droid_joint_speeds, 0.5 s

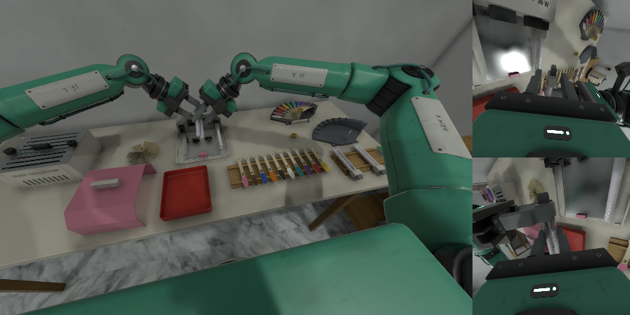R joints 98 35 -91 101 -61 51 -121, 578 15 168, 0 71 -70, 0 -70 -71, 25. L joints 98 35 -92 93 -57 55 -131, 627 18 164, 1 -71 -71, 0 -71 71, 40. Torso joints 493. Base. Head -12 49. Camera 132 -16 480, 64 -13 -76, -20 -98 0

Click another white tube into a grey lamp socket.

[0.00, 0.00, 0.00, 0.00, 0.00, 0.00, 0.00, 0.83, 0.00, 0.00, 0.00, 0.00, 0.00, 0.00, 0.00, 1.00, 0.000, 0.000, 0.000, 0.000, 0.00, 0.00]
